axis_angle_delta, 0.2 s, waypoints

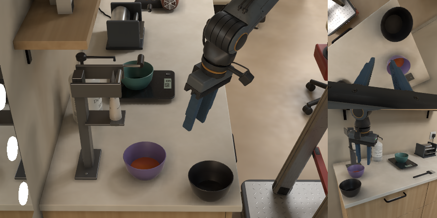R 550 393 1039, 23 -7 -97, 65 75 10, 44. Camera 607 1444 1853, 2 -80 -59, -100 -1 -1

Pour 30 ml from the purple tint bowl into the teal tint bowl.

position: 4.2 -0.7 -2.9; rotation: 0.02 -0.41 -0.91 7.7
